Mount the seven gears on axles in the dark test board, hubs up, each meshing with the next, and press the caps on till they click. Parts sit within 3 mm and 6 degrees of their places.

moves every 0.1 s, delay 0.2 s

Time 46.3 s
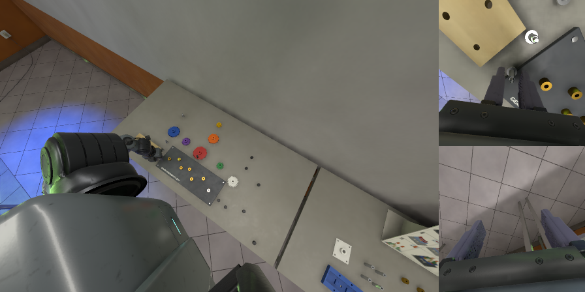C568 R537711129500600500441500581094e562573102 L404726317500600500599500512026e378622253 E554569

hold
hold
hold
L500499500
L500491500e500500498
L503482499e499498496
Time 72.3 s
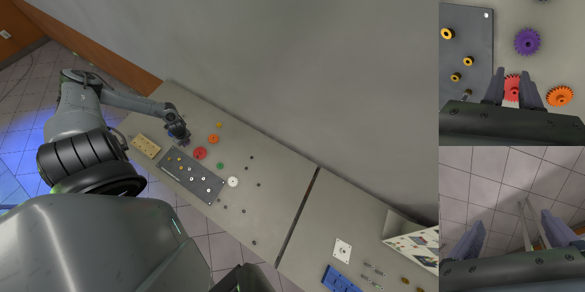C568 R537711129500600500441500581094e562573102 L446711344500600500562500578026e392590336 E554569

L489500553
L489500553
L489500553
L489501553
L489502553
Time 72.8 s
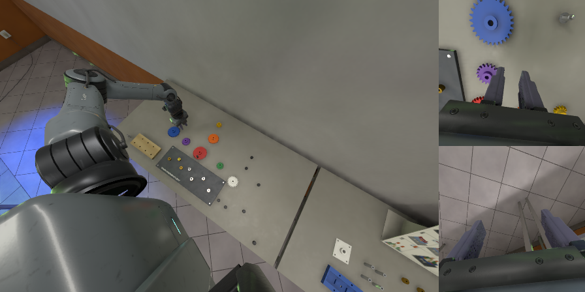C568 R537711129500600500441500581094e562573102 L440711374500600500562500578026e396594337 E554569

L489505551
L491510543
L495514526
L498514512
L498509504
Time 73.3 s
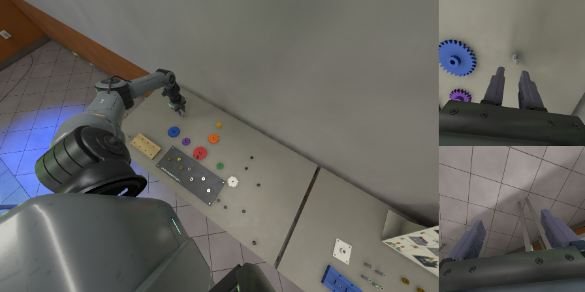C568 R537711129500600500441500581094e562573102 L435714397501600499562500578026e412605340 E554569

hold
hold
hold
L500505500
L500510500
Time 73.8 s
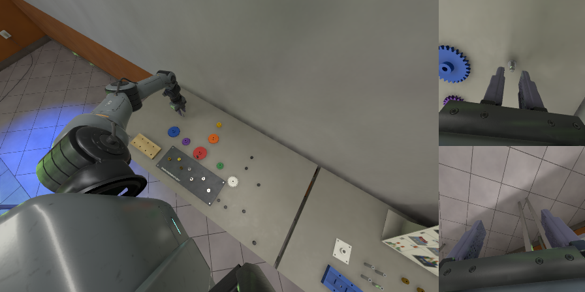C568 R537711129500600500441500581094e562573102 L434717398500600500563500578026e415607340 E554569

L501514499
L500517499
L500515500
L500511500
hold
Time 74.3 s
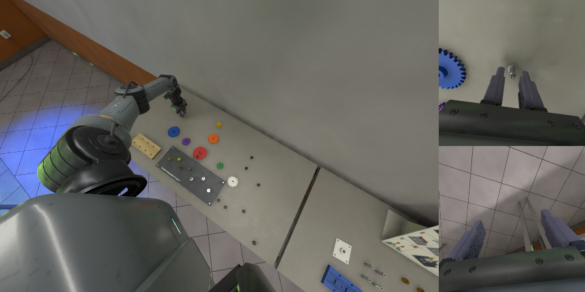C568 R537711129500600500441500581094e562573102 L434725398500600500562500578026e422611340 E554569

L500501501
hold
L500501500500500500473
hold
hold
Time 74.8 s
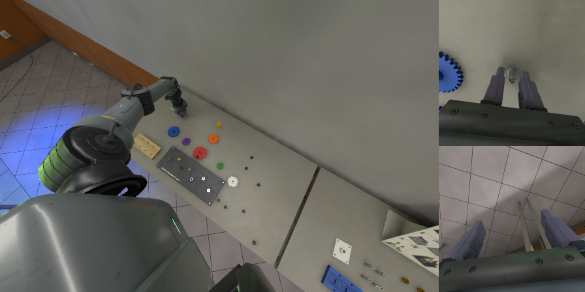C568 R537711129500600500441500581094e562573102 L434726398500600500562500578026e425612340 E554569

L500499500
hold
L500500500
L500499499
L501491496
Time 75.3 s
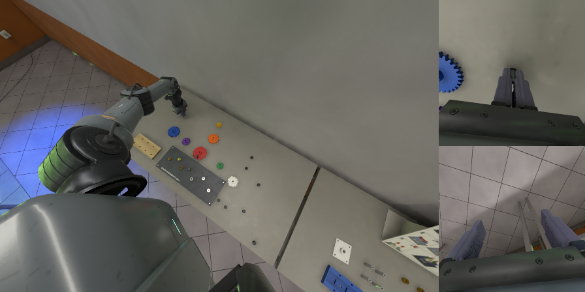C568 R537711129500600500441500581094e562573102 L434725398500600500562500578009e424612340 E554569

L500484492
L500483481
L502487468
L503492458
L504495452
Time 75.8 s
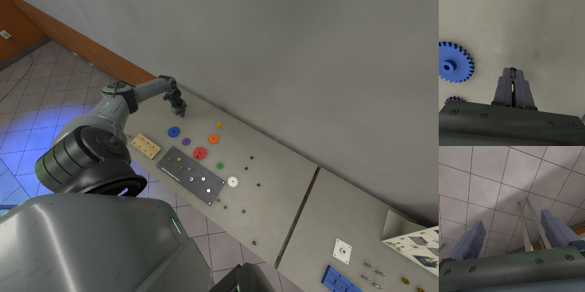C568 R537711129500600500441500581094e562573102 L435719390499600500562500578009e406605337 E554569

L504497449
L504499448
L504499447
L504499447
L503499448
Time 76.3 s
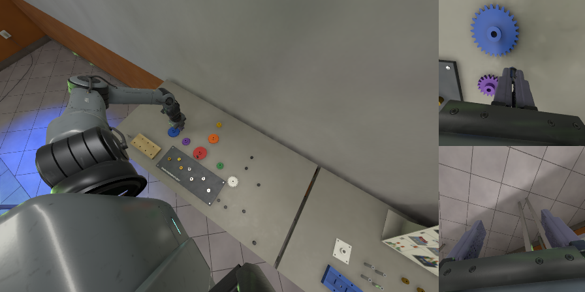C568 R537711129500600500441500581094e562573102 L437717358500600500562500578009e392594335 E554569

L503499449
L503498449
L503498448
L503499448
L504499449
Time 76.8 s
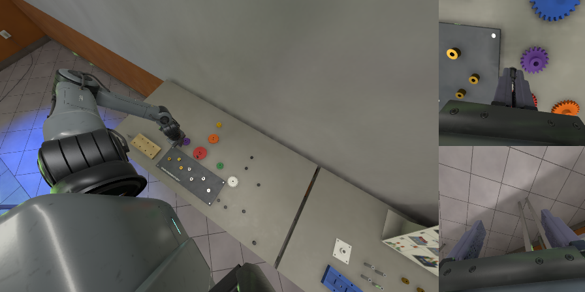C568 R537711129500600500441500581094e562573102 L439716329500600500562500578009e388590333 E554569

L503499450
L503499453
L502499461
L502500473
L501502485
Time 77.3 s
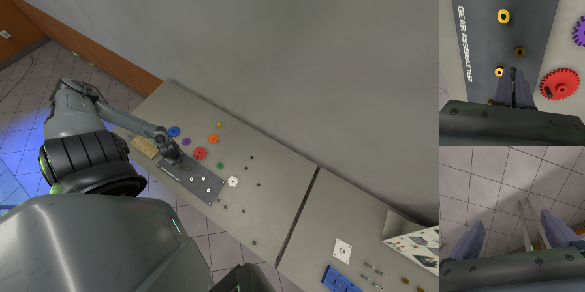C568 R537711128500600500441500581094e562573102 L441716305500600500562500578009e385595328 E554569

L501504494
L500504499
hold
hold
L500500500
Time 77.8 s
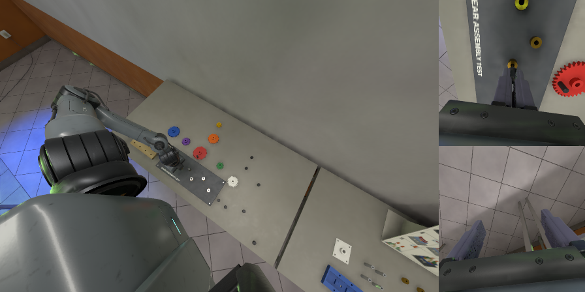C568 R537711129500600500441500581094e562573102 L441717302500600500563500578009e384598326 E554569

hold
L500501500
L499503501
L499505501
L499505500
L500505500
L500505500
L500505500
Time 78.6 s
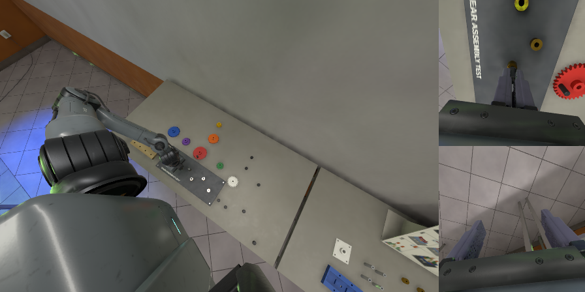C568 R537711129500600500441500581094e562573102 L440719302500600500563500578009e384600325 E554569

L500505500
L500505500
L500504500
L500503500
L500502500
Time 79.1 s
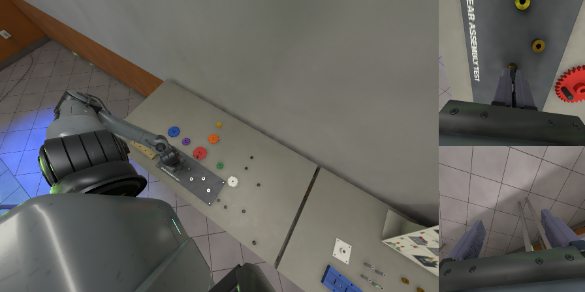C568 R537711129500600500441500581094e562573102 L441722302500600500563500578009e384602323 E554569

hold
hold
L500501500500500500513
hold
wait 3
L500500500
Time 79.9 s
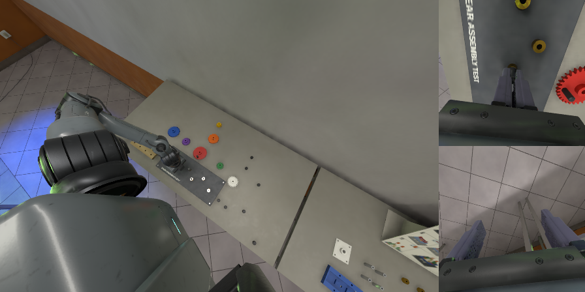C568 R537711129500600500441500581094e562573102 L441723302500600500563500578015e384602323 E554569

L500495500
L500486500
L495478503
L483474510
L471478517500500500504
